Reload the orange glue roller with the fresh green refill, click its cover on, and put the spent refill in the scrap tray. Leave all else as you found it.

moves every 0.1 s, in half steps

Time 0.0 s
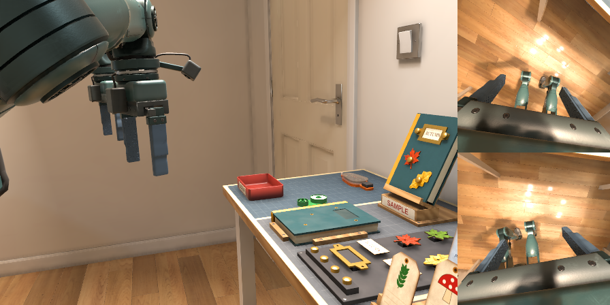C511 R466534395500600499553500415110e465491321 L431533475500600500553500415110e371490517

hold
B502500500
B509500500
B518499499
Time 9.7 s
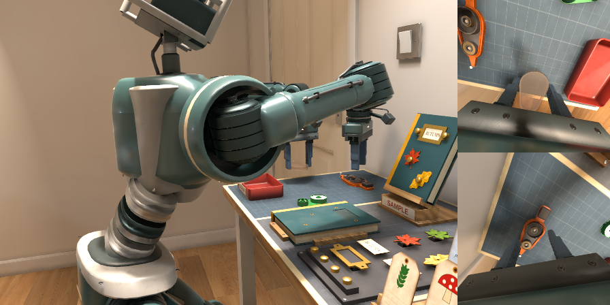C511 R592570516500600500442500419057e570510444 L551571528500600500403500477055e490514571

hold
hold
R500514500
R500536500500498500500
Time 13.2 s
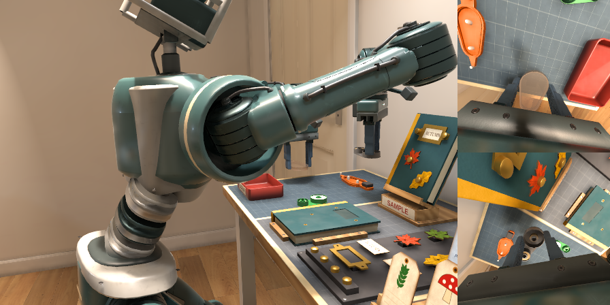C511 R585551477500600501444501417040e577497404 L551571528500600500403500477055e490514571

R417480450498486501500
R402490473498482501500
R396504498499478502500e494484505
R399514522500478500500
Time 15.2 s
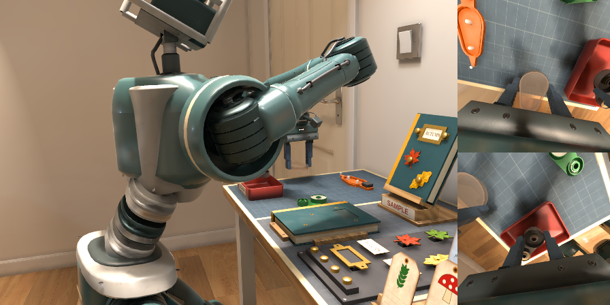C511 R522569509500600500484500401040e564497448 L551571528500600500403500477055e490514571

R500536494
R500540494500498500500
R499534498
R500530500
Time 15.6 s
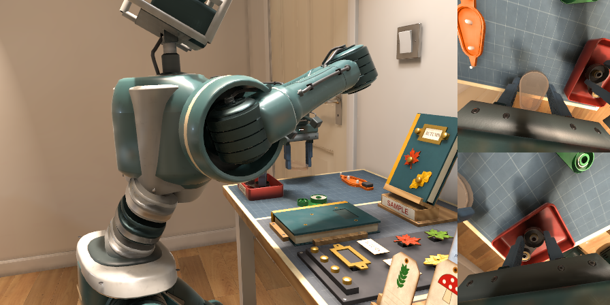C511 R522577508500600500485500401040e564501449 L551571528500600500403500477055e490514571

R500526500
R500514500
hold
hold
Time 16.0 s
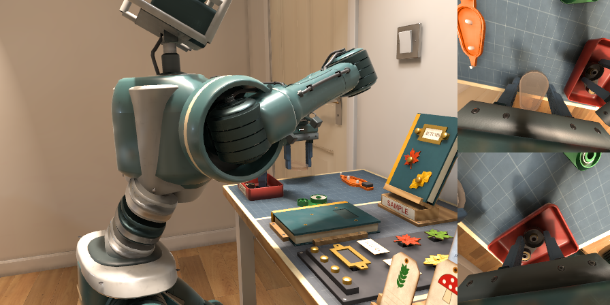C511 R522580508500600500485500401040e565503450 L551571528500600500403500477055e490514571

R500500500500500500517
hold
hold
R500496500
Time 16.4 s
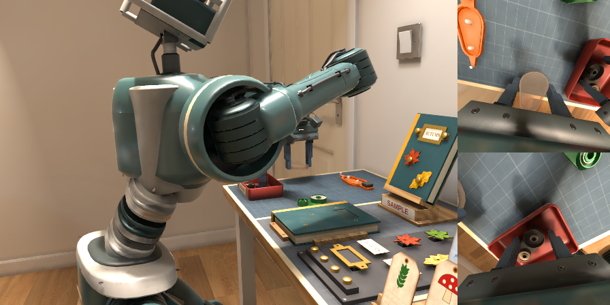C511 R522580508500600500485500401057e565503450 L551571528500600500403500477055e490514571

R500480500
R502460499500498500500
R507446490500494500500
R516444474500492500500
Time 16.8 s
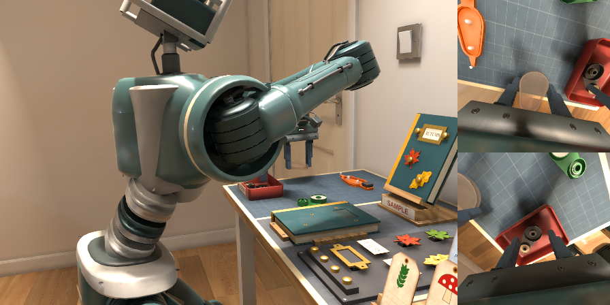C511 R523571506500600501488501401057e565499448 L551571529500600500403500477055e490514571

R533466447500490500500
R550490425498490499500e536488421
R569506424498488499500e539498411
R582510435500488500500
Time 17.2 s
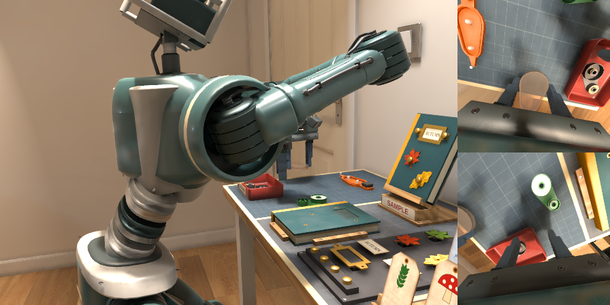C511 R535569492500600500496500400057e572497431 L551571528500600500403500477055e490514571

R591512448500490500500
R591512460498492499500
R575510472498494499500
R555506483498496499500
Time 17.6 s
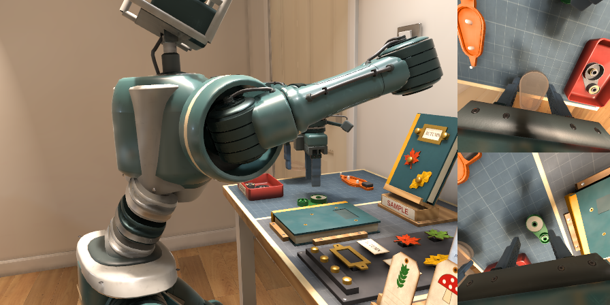C511 R553571484500600500502500400057e578501415 L551571528500600500403500477055e490514571

R531504493
hold
hold
hold
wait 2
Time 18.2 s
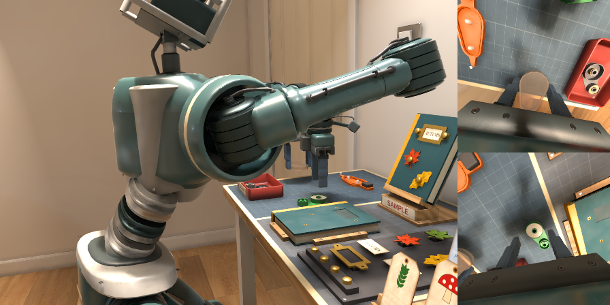C511 R555571483500600500502500400057e578502413 L551571528500600500403500477055e490514571

R498498499
hold
hold
hold
R500524500500498500500
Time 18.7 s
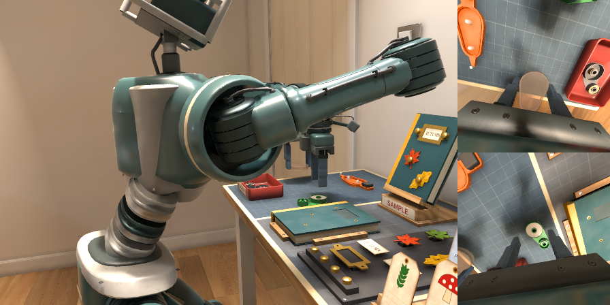C511 R555571483500600500502500400057e578502413 L551571528500600500403500477055e490514571

R498546499
R498548499500498500500
R500536500e503512505
R500520500e501504504
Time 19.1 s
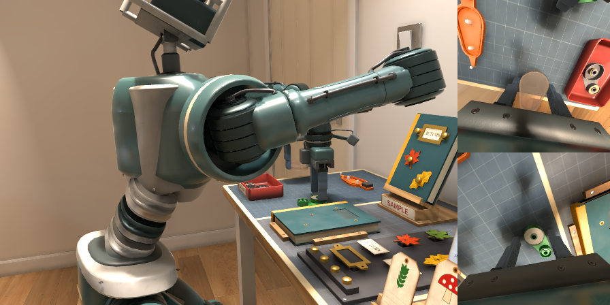C511 R555580483500600500503500400057e579506415 L551571528500600500403500477055e490514571

R500506500
R500502500
hold
R500500500500500500496
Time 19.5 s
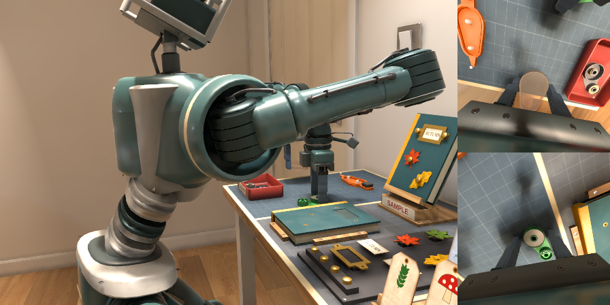C511 R555581483500600500503500400057e579506415 L551571528500600500403500477055e490514571

hold
R500500500500500500496
hold
R500500500500500500496
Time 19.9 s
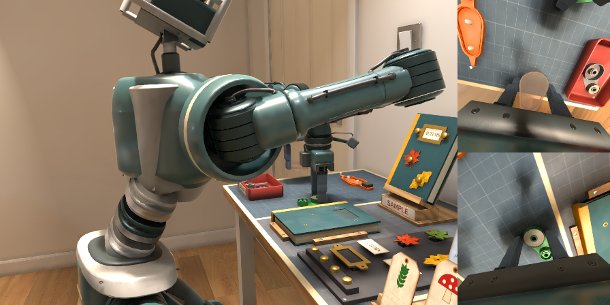C511 R555581483500600500503500400049e579506415 L551571528500600500403500477055e490514571

hold
R500500500500500500496
hold
R500500500500500500496
hold
